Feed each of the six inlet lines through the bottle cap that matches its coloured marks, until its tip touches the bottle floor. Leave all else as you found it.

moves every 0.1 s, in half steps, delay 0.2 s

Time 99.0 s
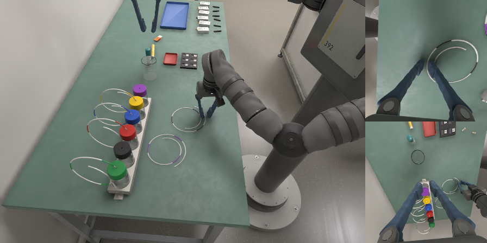C549 R473601448500600500600500493020e540559491 L534671405499600500400499494013e580618336

L608502505e520520462
L618502504500502498500e520518464
L618502504e517514468
L610502503e513508473
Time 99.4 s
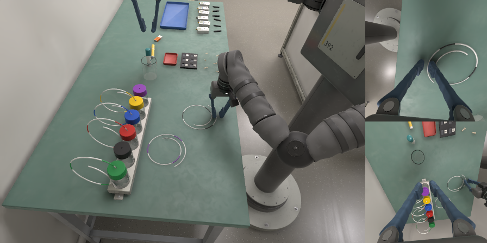C549 R473601448501600500600499493020e540559491 L549671405499600500400499496013e583621330

L594502502e508504481
L576502502e505502486
L548502501
hold
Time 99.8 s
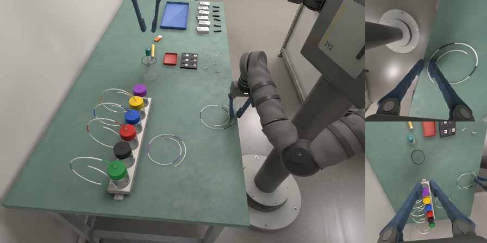C549 R473601448501600500600499493020e540559491 L566671406498600500400498496013e585622326

hold
hold
hold
L508502501
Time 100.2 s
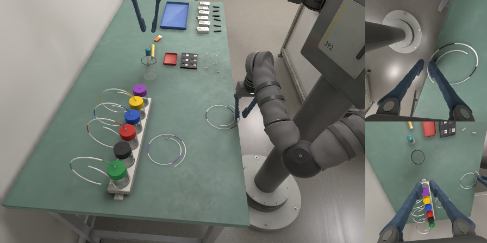C549 R473601448500600500600500493020e540559491 L569671406499600500400499496013e585622326

L514502501
L518504500
L514504499
L508506501
L502508500
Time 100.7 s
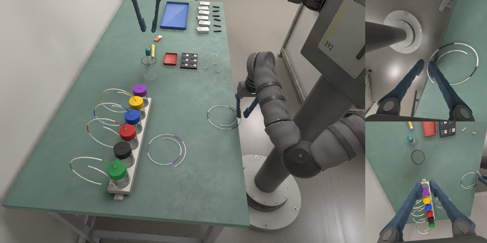C549 R473601448500600500600500493020e540559491 L572671406500600500400500496013e585622325

hold
hold
hold
L500500500500500500487
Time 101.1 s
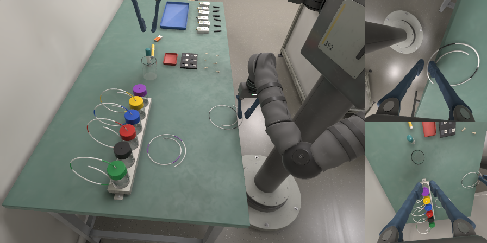C549 R473601448500600500600500493020e540559491 L572672406500600500400500496013e586623325

hold
hold
hold
hold
hold
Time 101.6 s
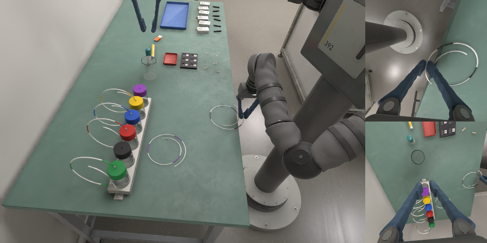C549 R473601448500600500600500493020e540559491 L572672406500600500400500496002e586623325

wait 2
L492468501
L482434502500502500500e462448502
L470404503498506500500e445420506
L460392502496510500500e440406512
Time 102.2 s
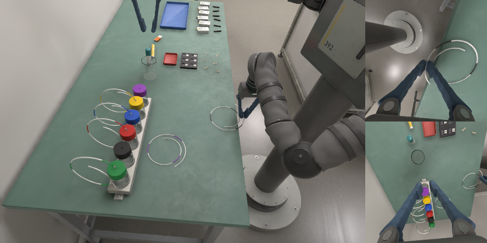C549 R473601448500600500600500493020e540559491 L570666406499600500400499497002e583620325

L449388503494516499500e438394518
L441386502492520499500e444390520
L432388495490526499500e452392519
L423394486490530501500e460394514
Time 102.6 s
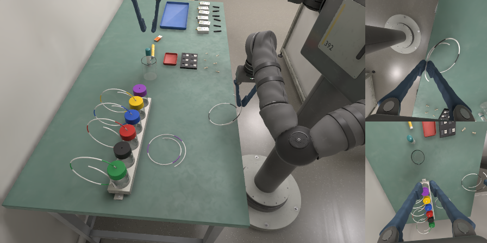C549 R473601448500600500600500493020e540559491 L562647407500600497400500506002e573603327

L410404471488536503500e470394503
L404418458485540505500e476396496
L399432448483542506500e485414490
L398446439483544506500e491432485
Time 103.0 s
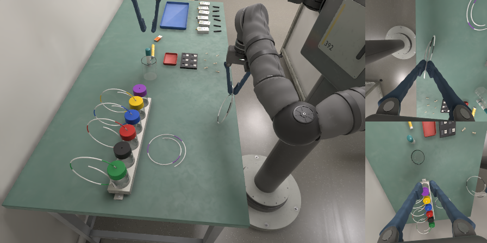C549 R473601448500600500600500493020e540559491 L547631402497599490404500527002e567585329

L398458435483544508500e498450482
L398466433485546509500e500460478
L400470434485546511500
L400470432485546511500e504492476
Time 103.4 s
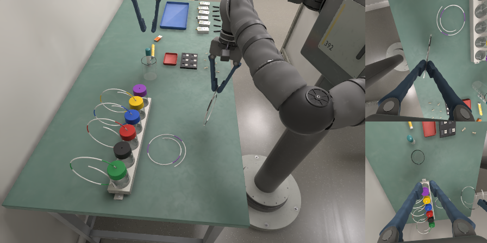C549 R473601448500600500600500493020e540559491 L532625392491598483413500549002e566575326

L400472432487546513500e506506477
L398474431486546515500
L398476433488546515500
L398478433488544515500
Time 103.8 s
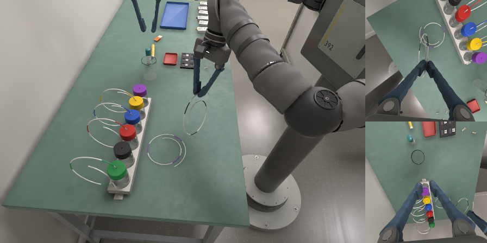C549 R473601448500600500600500493020e540559491 L515620381480596479429500570002e567575322

L400480434488544517500
L400480434490546517500
L400482434490546519500
L398484433492546519500
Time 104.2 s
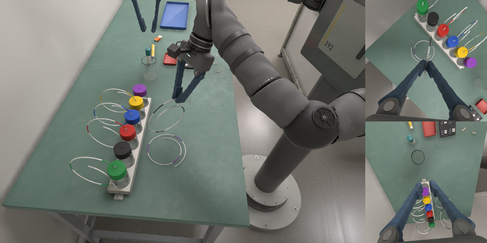C549 R473601448500600500600500493020e540559491 L495616368466592481453500588002e569583321

L398484433494546519500
L398484435496546520500
L396484435496546522500
L394486439498546522500
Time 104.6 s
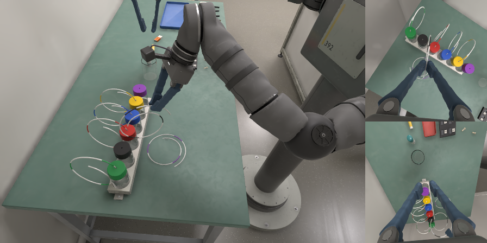C549 R473601448500600500600500493020e540559492 L481613358455588488474500597002e570588318

L385490442500542522500
L381496448500538518500
L381512466501528514500
L391528485
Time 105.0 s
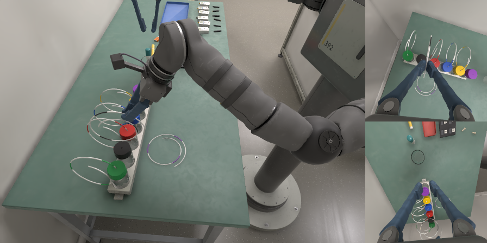C549 R473601448500600500600500493020e540559492 L462612348445584500499500600002e570585317

L422550498501506508500
L451562503499502506500
L478566502
L492560503
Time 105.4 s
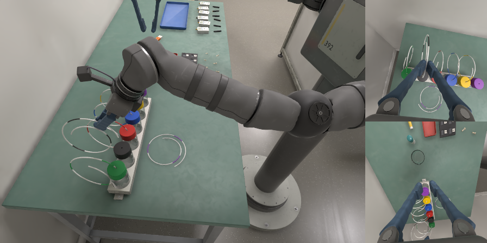C549 R473601448500600500600500493020e540559491 L447620345442581504507500600002e566579328

L498540502
L500520502
hold
hold
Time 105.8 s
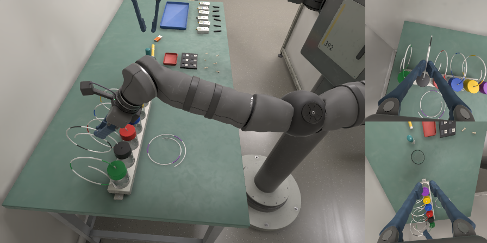C549 R473601448500600500600500493020e540559491 L446627346441581504507500600002e567582330

hold
hold
hold
hold
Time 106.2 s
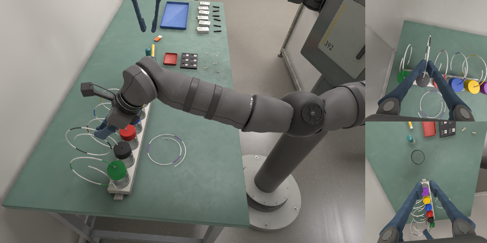C549 R473601448500600500600500493020e540559491 L446627346441581504507500600002e567583330

hold
hold
hold
hold
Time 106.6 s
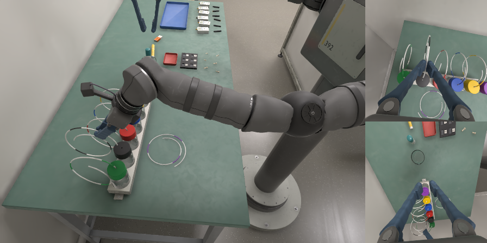C549 R473601448500600500600500493020e540559491 L446627346441581504507500600002e567582330

hold
hold
hold
hold
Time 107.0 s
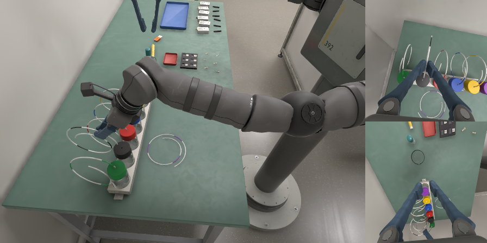C549 R473601448500600500600500493020e540559491 L446627346441581504507500600002e566582330

L504506498
L508510499
L512514497
L512514499
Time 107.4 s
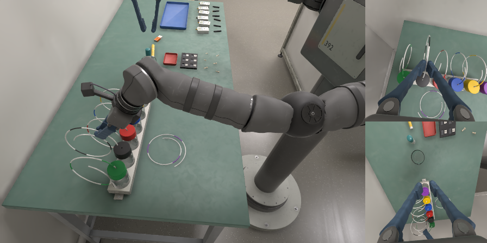C549 R473601448500600500600500493020e540559491 L447627346441581504507500600002e567584329

L508514499
L504514500
L502512500
L502512502
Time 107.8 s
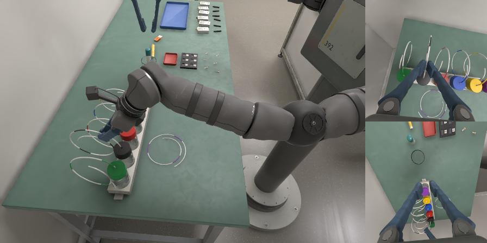C549 R473601448500600500600500493020e540559491 L448630346441581504507500600002e568587326

L502514500
L502514500
hold
L500506500
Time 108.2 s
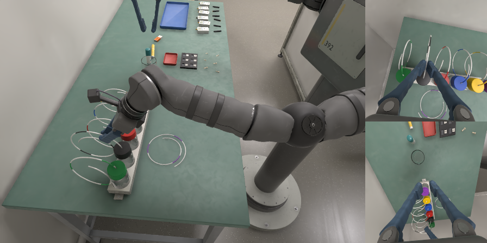C549 R473601448500600500600500493020e540559491 L449632346441581504507500600002e568588326

L500502500
hold
hold
hold
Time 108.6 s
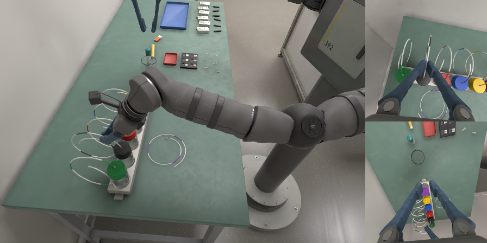C549 R473601448500600500600500493020e540559491 L449633346441581504507500600002e568588326

hold
L508506499500500516500
L518514498501500530500
L524524496502500538500
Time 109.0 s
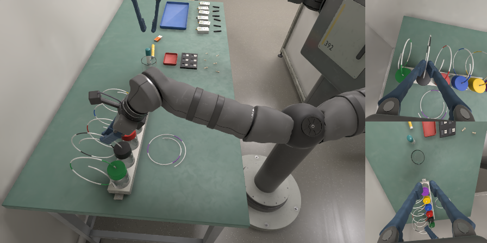C549 R473601448500600500600500493020e540559491 L449633346440580504507500600002e569589325

L522528500504500539500
L518530502505500535500
L516530502505502533500
L512524499504502524500
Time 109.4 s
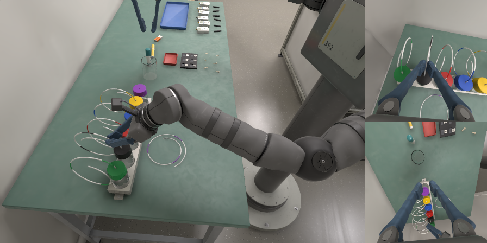C549 R473601448500600500600500493020e540559492 L453637345423564504506500600002e579605312

L508516501500502516511
L504508500501500508500
L502502500500500504500
L500502498
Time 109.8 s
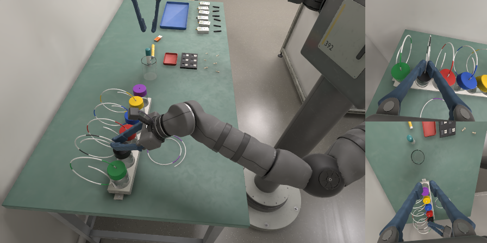C549 R473601448500600500600500493020e540559492 L454640346417556506507500600002e584611309

hold
hold
L498498500
L494488501500500496500
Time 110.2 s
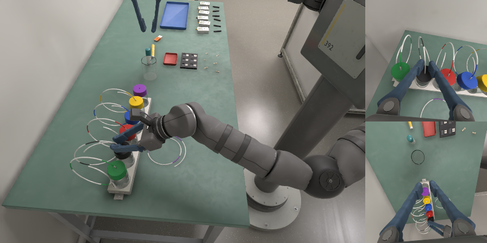C549 R473601448500600500600500493020e540559491 L454640345417556506507500600013e584612308

L490476503499500490500
L480468502499500486500
L474468503498500484500
L478478502499500486500
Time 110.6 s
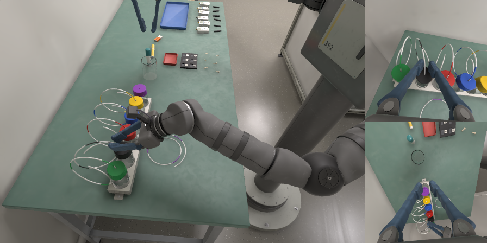C549 R473601448500600500600500493020e540559491 L452637346420559505507500600013e581608310

L486488503499500490500
L494494501
hold
hold
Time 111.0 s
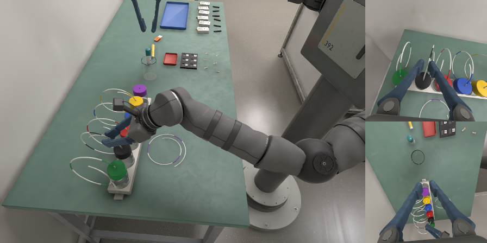C549 R473601448500600500600500493020e540559491 L449634346424564505507500600013e577602314

L500500500500500500487
hold
hold
hold
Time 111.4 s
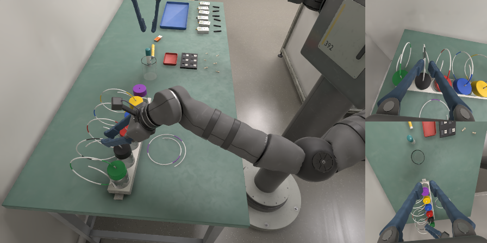C549 R473601448500600500600500493020e540559491 L449634346424565505507500600009e577602314

L500502500500500502500
L506506499501500514500
L512512497501500526500
L521518496502500536500
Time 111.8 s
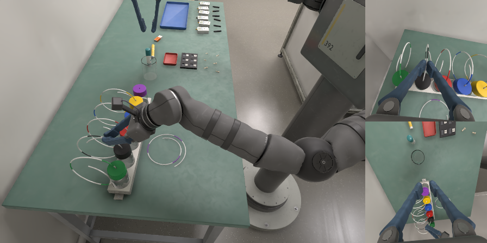C549 R473601448500600500600500493020e540559491 L449634346422563505507500600001e577603313

L520520498504500541500
L520520500504500543500
L518520500504500543500
L516516502503500532500
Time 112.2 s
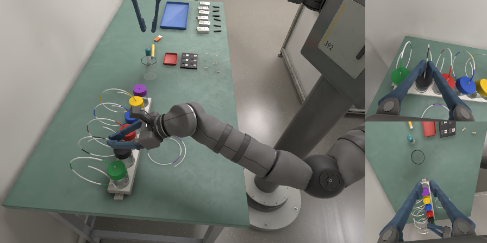C549 R473601448500600500600500493020e540559492 L452637345411545506506500600001e587615308

L510510501502500522512
hold
L502502500
hold
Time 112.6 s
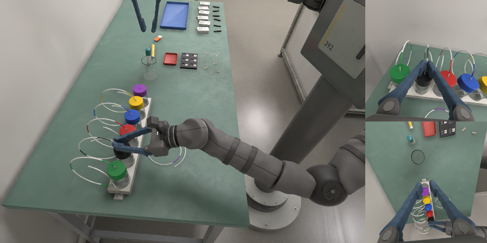C549 R473601448500600500600500493020e540559492 L454639346405531506506500600013e593623308

L500498500500500498500
L494492499499500490500
L488484499498500480500
L484478500497500468500
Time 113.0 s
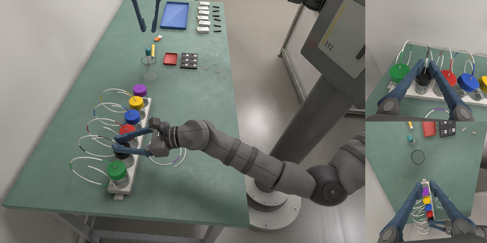C549 R473601448500600500600500493020e540559491 L454638346406533506506500600013e592622308

L482480502496500459500
L480480502497500453500
L480484502497502453500
L486486503498502464500
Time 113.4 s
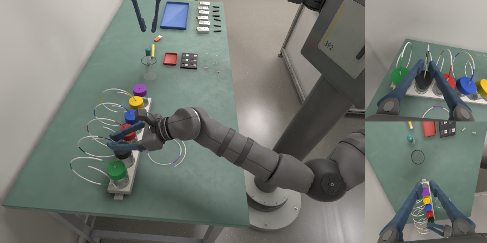C549 R473601448500600500600500493020e540559491 L451635346416553505506500600013e583610308

L492492503498502476500
L498496502499500488500
hold
hold
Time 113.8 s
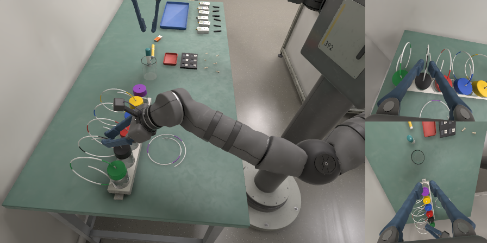C549 R473601448500600500600500493020e540559491 L449634346423564505507500600013e577601313

L500500498500500500487
hold
hold
L500500500
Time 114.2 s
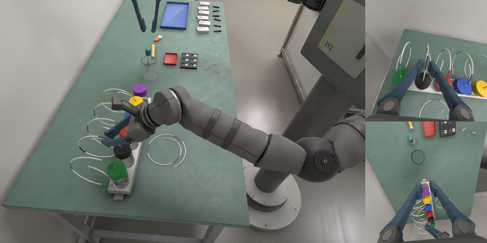C549 R473601448500600500600500493020e540559491 L449634346424565505507500600008e577600313

L500502500500500502500
L506510499501498512500
L514520497501498526500
L522530498502500536500
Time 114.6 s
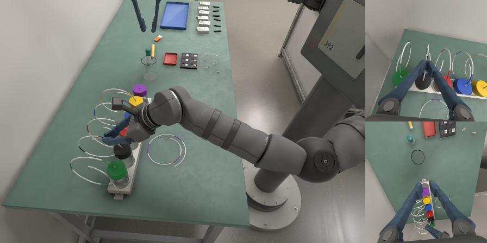C549 R473601448500600500600500493020e540559491 L450634346422562505506500600001e577601312

L524530500504502541500
L520524502503502532500
L514518501502500522500
L508510501
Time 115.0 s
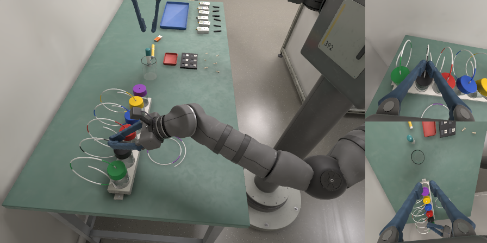C549 R473601448500600500600500493020e540559491 L453638346412546506506500600001e586613307

hold
hold
hold
hold
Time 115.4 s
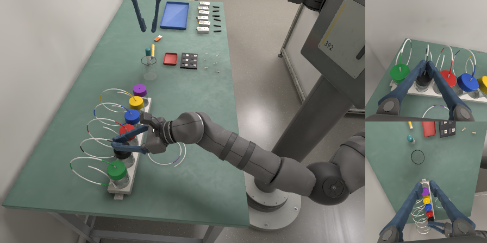C549 R473601448500600500600500493020e540559491 L454639346409542505506500600001e588616306

hold
L500504500500502500519
hold
hold
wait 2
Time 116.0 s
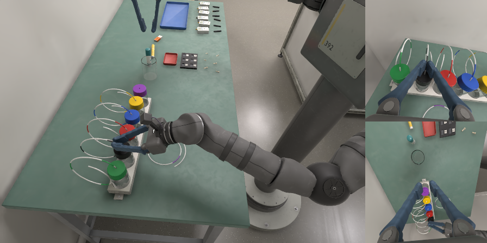C549 R473601448500600500600500493020e540559491 L454640345409542506507500600020e589616306

hold
L506494501501498494500
L516484500499498486500
L526472497498500478500e491474485
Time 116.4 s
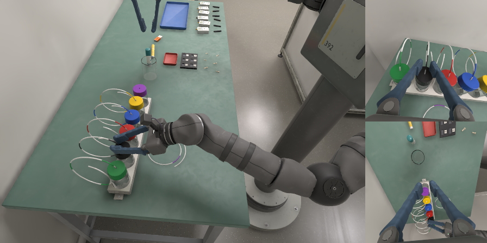C549 R473601448500600500600500493020e540559491 L454640346409542506507500600020e589616306

L534466497499500472500
L530468497499500474500
L520480500
hold
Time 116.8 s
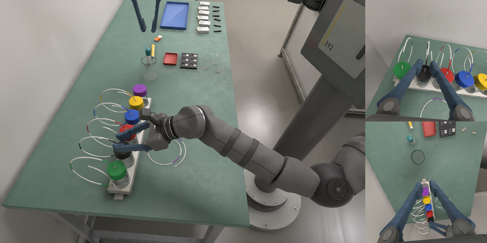C549 R473601448500600500600500493020e540559491 L459635345416554505506500600020e587611303

hold
hold
R511516473500500500493 L516468498499494488500
R524532444 L535438491498486478500
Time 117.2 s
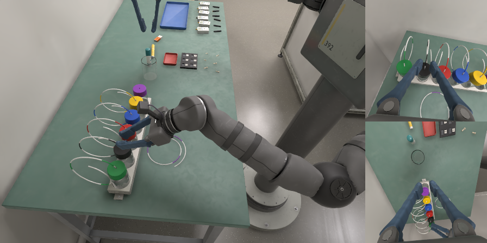C549 R473601448500600500600500493020e540559491 L460634345418557505506500600020e586610303

R534546419 L548422483499476470500
R537550411 L553434471501468466500
R537552409 L550452463503464466500
R540554406 L549462455503462468500
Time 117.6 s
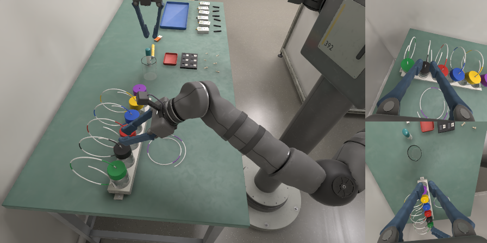C549 R477606439500600500600500493013e539562489 L466625343425566498498500600020e583603303

R542556404 L549472453505460470500
R542558402 L549474453505460470500
R542558400 L549474453507458471500
R543560398 L549474453509458471500
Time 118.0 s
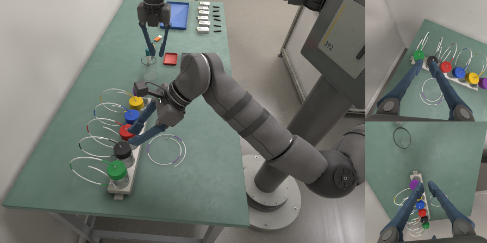C549 R485616421500600501600500493013e537566483 L475618335442580484473499596020e579597305

R545562396 L549474455511458471500
R545566396 L551474455513460471500
R545566396 L551474455515460473500
R545568396e497544427 L551472455517460476500
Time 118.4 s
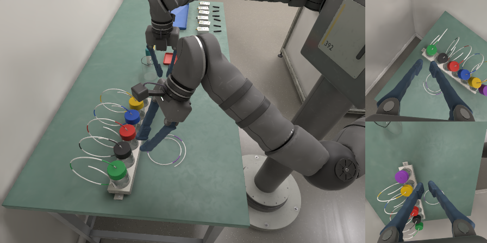C549 R491625406501600501600499493013e536571473 L482614328458588478454499589020e576591306

R545566396e502546424 L549474455517460476500
R545568396 L549472457519460476500e503426466
R543568396 L549474457520460478500e510418457
R543570396 L549472455522460480500e519414450
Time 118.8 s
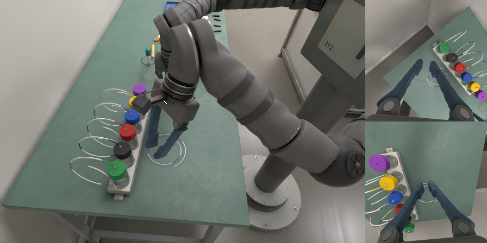C549 R499637388501600501600499493013e536578460 L491610321476595480434499575020e576582303

R545570398 L549472457524460480500e521426454
R542570404 L548472459524460482500
R537576415 L548472459526460483500
R529582429 L546474460524464486500
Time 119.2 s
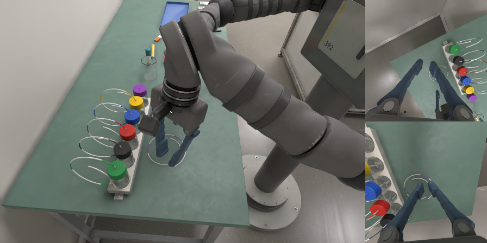C549 R507650369501600501600499493013e538585445 L500604313492599489417499555020e579569294

R519582454 L531482471517474490500
R510574477 L518490486
R503550494
hold
